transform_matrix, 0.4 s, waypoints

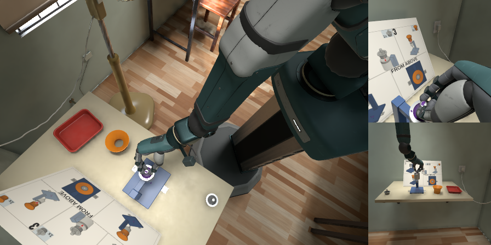R 560 118 196, 26 50 -83, 89 -46 0, 6, tips 15 34 124, 22 57 126, 4 54 125. Base. Camera 531 220 787, -18 -36 -92, -97 20 11
matrix: 0.383 0.887 0.259 0.560 0.731 -0.463 0.501 0.118 0.564 -0.003 -0.826 0.196; gripper: 0.006; thumb: 0.015 0.034 0.124; index: 0.022 0.057 0.126; middle: 0.004 0.054 0.125
base: 0.000 0.000 0.000

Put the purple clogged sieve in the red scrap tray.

matrix: 0.384 0.886 0.261 0.560 0.731 -0.464 0.499 0.118 0.563 -0.001 -0.826 0.217; gripper: 0.000; thumb: 0.017 0.046 0.121; index: 0.020 0.048 0.123; middle: 0.004 0.052 0.124
base: 0.000 0.000 -0.001
